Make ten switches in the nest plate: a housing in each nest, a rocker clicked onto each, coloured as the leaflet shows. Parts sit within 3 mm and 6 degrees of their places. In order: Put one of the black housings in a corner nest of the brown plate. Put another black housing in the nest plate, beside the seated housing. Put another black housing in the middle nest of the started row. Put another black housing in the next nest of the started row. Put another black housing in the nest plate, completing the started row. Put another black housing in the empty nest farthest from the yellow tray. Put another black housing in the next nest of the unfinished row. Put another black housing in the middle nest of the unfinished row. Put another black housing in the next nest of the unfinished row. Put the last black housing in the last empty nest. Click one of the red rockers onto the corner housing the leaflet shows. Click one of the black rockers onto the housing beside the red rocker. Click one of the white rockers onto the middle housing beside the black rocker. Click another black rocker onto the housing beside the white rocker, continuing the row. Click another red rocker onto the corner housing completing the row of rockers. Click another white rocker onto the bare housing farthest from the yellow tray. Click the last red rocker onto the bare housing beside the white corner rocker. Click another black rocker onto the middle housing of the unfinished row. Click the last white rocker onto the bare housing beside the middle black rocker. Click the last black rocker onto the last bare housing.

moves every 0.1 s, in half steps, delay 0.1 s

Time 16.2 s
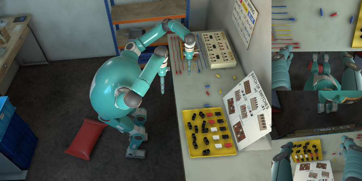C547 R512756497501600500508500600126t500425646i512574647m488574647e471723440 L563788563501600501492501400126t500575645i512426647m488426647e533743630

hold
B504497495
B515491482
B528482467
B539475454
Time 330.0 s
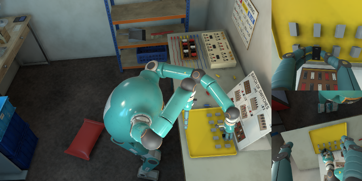C547 R538756434501600500518500598126t500425646i512574647m488574647e492723381 L605831443500600500500500600018t500517645i512482646m488482646e568759506

L500456500t500491497i500509497m500508498
L500456500i500508497m500507498
L500466500t500492497
L500478500i500507498m500506498
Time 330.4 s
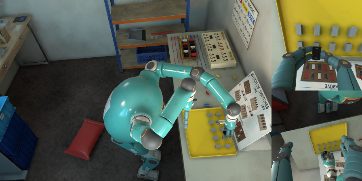C547 R538756434501600500518500598126t500425646i512574647m488574647e492723381 L605822443500600500500500600019t500518645i512482646m488482646e567755506

L500488500t500493497i500506498
Lt500493498m500505499
hold
hold
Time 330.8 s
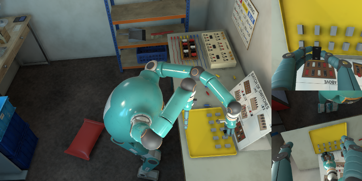C547 R538756434501600500518500598126t500425646i512574647m488574647e492723381 L604819443500600500500500600019t500518645i512482646m488482646e566754506

L499500507t500485494i500512496m500511496
L498500521t500476488i500520492m500519492
L494500550502500499500t500471484i500524490m500523490
L487500581i500524489m500523490
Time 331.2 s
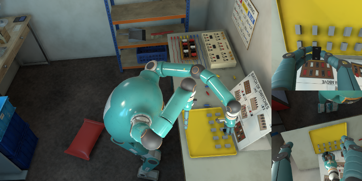C547 R538756434501600500518500598126t500425646i512574647m488574647e492723381 L604820446500600500500500600017t500517645i512483646m488482646e567752509

L483498608504502500500
L481500625
L478500628505502502500
L479500630e494456607
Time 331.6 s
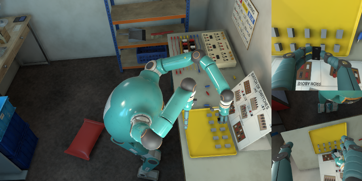C547 R538756434501600500518500598126t500425646i512574647m488574647e492723381 L600820470501600503501497600017t500516644i512483646m488482646e571741530

L479500630507502501500e486462604
L479500630
L479500630505502502500
L481500629507502501500
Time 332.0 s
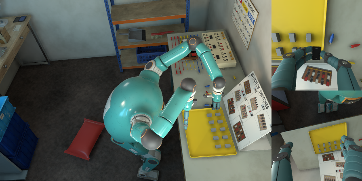C547 R538757434501600500518500598126t500425646i512574647m488574647e492723381 L596820498501600506502494600017t500516644i512483646m488482646e569733554

L480500627e471508614
L479500630505500502500e466524623
L479500630505500502500e459538622
L479500630507502501500e451548619
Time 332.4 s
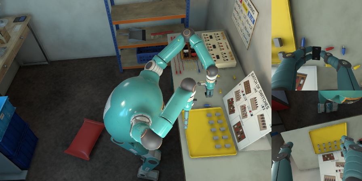C547 R538756434501600500518500598126t500425646i512574647m488574647e492723381 L591819525501600509503491600017t500516644i512483646m488482646e562734580

L479500630507502501500e440548612
L481498629507502501500
L481500629
L481500629506502499500
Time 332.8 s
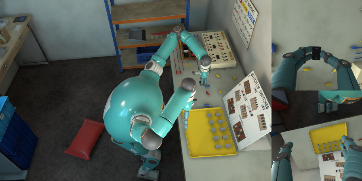C547 R538756434501600500518500598126t500425646i512574647m488574647e492723381 L587819553501599513504487599017t500516644i512483646m488482646e549744604

L479500630507502501500
L479500630507502501500
L479500630
L481500629506500499500
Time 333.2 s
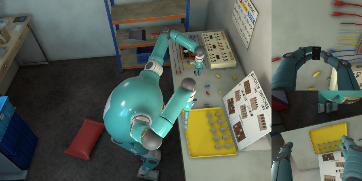C547 R538756434501600500518500598126t500425646i512574647m488574647e492723381 L582820581501599516506484599017t500516644i512482646m488482646e529756621

L481500629507500501500
L481500629507502501500
L481500629506502499500e430534513
L479500630506502499500e438518507
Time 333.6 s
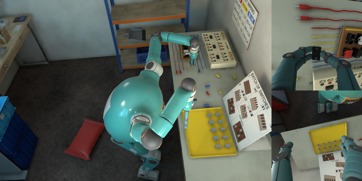C547 R538756434501600500518500598126t500425646i512574647m488574647e492723381 L578820609501598519506481598017t500516644i512482646m488482646e511766627

L481500625506502499500e450510503
L481498617
L487500592504502500500
L492504563
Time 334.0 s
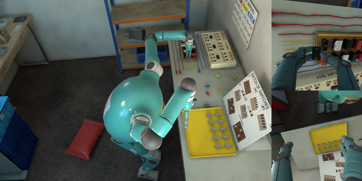C547 R538756434501600500518500598126t500425646i512574647m488574647e492723381 L573820637501597522508478597017t500516644i512482646m488482646e498769628

L496512531504500500500
L499520512t500473486i500525489m500524489
L501518502
L502512499
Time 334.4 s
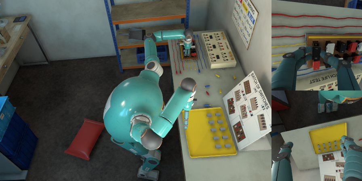C547 R538756434501600500518500598126t500425646i512574647m488574647e492723381 L573823641501597524508476597017t500516644i512483646m488482646e497769628

L502506499e498510501
Le498510501
L500500500
hold
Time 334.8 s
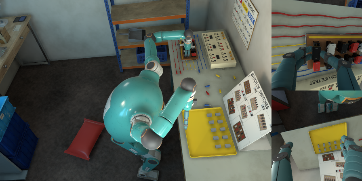C547 R538756434501600500518500598126t500425646i512574647m488574647e492723381 L573824641501597524508476597017t500516644i512483646m488482646e497770628

hold
L500504500500498500500
L501510502500496500500
L502510504
L501508502500498500500
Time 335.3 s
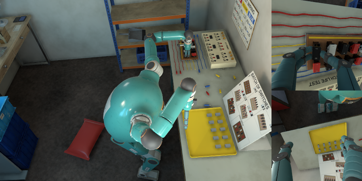C547 R538756434501600500518500598126t500425646i512574647m488574647e492723381 L573825641501597524506476597017t500516644i512483646m488482646e498770628

L500508500
L500506500
L501502502
L500502504497500499500
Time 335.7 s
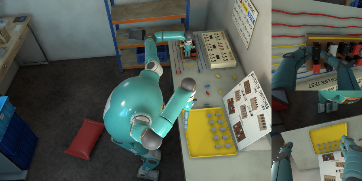C547 R538756434501600500518500598126t500425646i512574647m488574647e492723381 L573826642501597524505476597017t500516644i512483646m488482646e498770628

L500500504493500499500
L500500504487500500500
L501500506480500501500
L502502508474500502500
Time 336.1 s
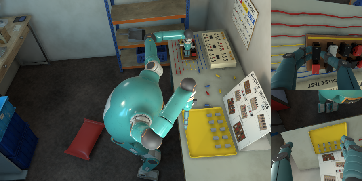C547 R538756434501600500518500598126t500425646i512574647m488574647e492723381 L573827642501599517505483598017t500516644i512483646m488482646e498770629

L502502508474500502500
L501504506476500501500
L499506503485500501500
L500508500491500500500
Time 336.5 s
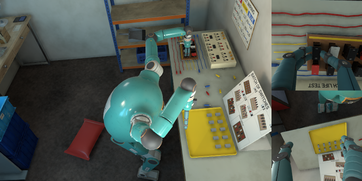C547 R538756434501600500518500598126t500425646i512574647m488574647e492723381 L573827643499600499505501600017t500516644i512483646m488482646e500770629

L500506500496500500500
hold
hold
hold
L500508500e503508501
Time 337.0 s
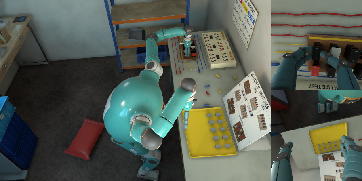C547 R538756434501600500518500598126t500425646i512574647m488574647e492723381 L573828643499600496505504600017t500516644i512483646m488482646e501770629

L499514498
L500520500
L498524501
L498524501t500472485i500523490m500522491
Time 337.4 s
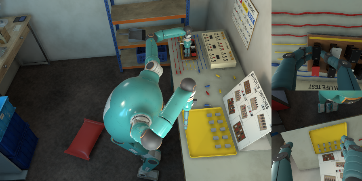C547 R538756433501600500518500598126t500425646i512574647m488574647e492723381 L573829643500600496505504600016t500516644i512483646m488483645e501771629

hold
L500516500
L500508500
L500502500
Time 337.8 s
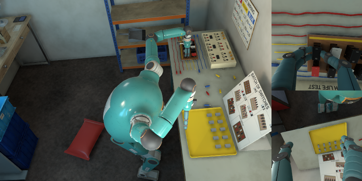C547 R538757433501600500518500598126t500425646i512574647m488574647e492723381 L573829643500600496505504600017t500516644i512483646m488483645e501771629

L500496500
L500492500
L500490500
hold
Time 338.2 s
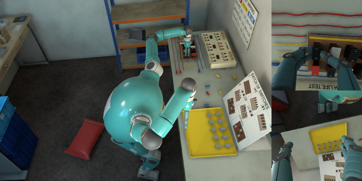C547 R538756434501600500518500598126t500425646i512574647m488574647e492723381 L573828643499600496505504600017t500516644i512483646m488482646e501770629

hold
hold
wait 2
L500504500
L500506500t500478490i500518493m500518493
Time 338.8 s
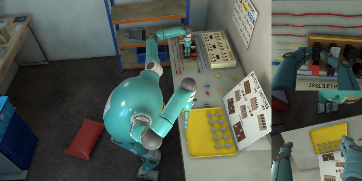C547 R538756434501600500518500598126t500425646i512574647m488574647e492723381 L573827643499600496505504600017t500516644i512483646m488482646e501770629

L500506500t500492497i500506498m500506498
L500506500t500501500i500499500m500499500
Lt500502500i500498500m500498500
Lt500503500i500497500m500497500
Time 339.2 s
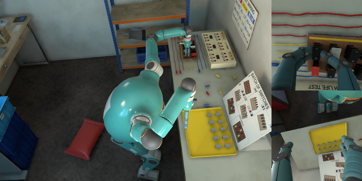C547 R538756434501600500518500598126t500425646i512574647m488574647e492723381 L573828643499600496505504600020t500518644i512481646m488481646e501770629

Lt500504500i500496500m500496500
Lt500506500i500495500m500495500
Lt500506500
Lt500504500i500497500
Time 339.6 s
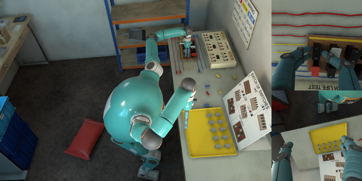C547 R538756434501600500518500598126t500425646i512574647m488574647e492723381 L573829643499600496505504600029t500523645i512477646m488477646e501770629

L500498500t500509501i500492501m500492501
L500494500t500516501i500484500m500484500
L500480500t500517501i500483500m500483500
L500462500m500487500e500502500
